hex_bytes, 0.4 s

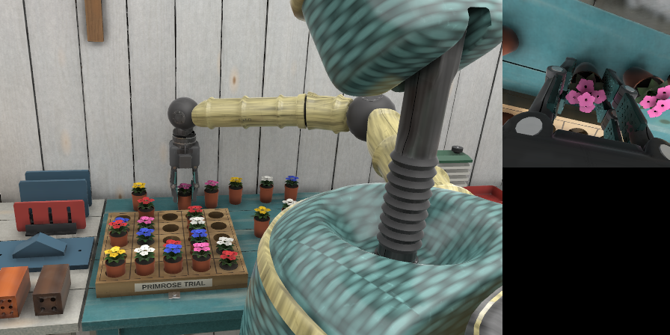R -161 572 1234, 0 100 1, 98 0 19, 38. Base. Camera 1475, 2 37 93, 100 -5 0

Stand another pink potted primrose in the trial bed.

7F97FC727800800800ADB800800800
